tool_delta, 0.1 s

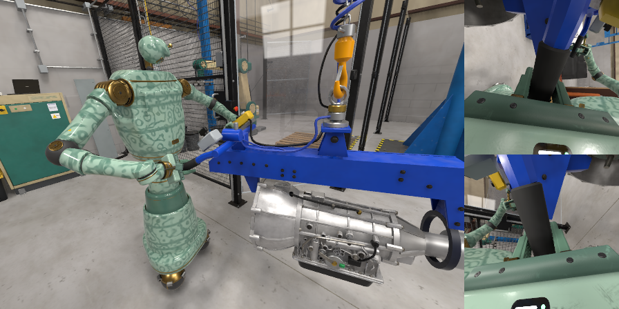R -196 329 774, 56 26 79, 30 82 -49, 33. L -26 328 1157, -19 41 -89, -58 -78 -23, 33. Base. Camera 538, -2 34 94, 100 5 0

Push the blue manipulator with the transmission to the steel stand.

R503503502500500500467 L501496499500500500467 B505498500
